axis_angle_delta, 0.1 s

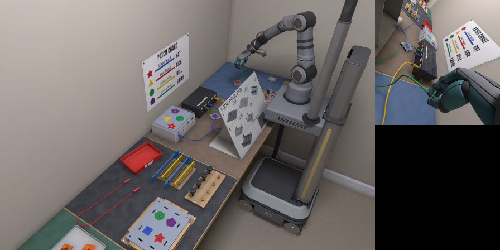R 446 -53 197, 21 -2 -98, 55 83 10, 5, tips 13 29 104, 21 45 105, 6 47 105. Base. Camera -152 1495 1093, 41 -65 -64, -85 -53 -1

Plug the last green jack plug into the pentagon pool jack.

position: -0.2 6.9 0.1; rotation: -0.11 -0.07 0.99 16.1; gripper: 0.0; thumb: 0.2 2.2 -0.9; index: -0.4 -1.1 -0.5; middle: -0.1 -1.1 -0.5
